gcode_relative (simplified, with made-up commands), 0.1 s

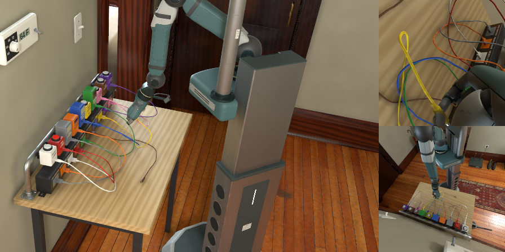R 328 340 129, 57 -15 -81, -35 84 -41, 0, tips 18 35 106, 19 56 108, 7 45 63. Base. Camera -1180 1057 1216, 69 -46 -55, -49 -86 11

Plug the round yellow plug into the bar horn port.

G91 G1 X8.0 Y19.0 Z5.7 A-2.2 B-0.1 C3.8 S0.1
M100 (thumb) 0.0 1.1 -0.5
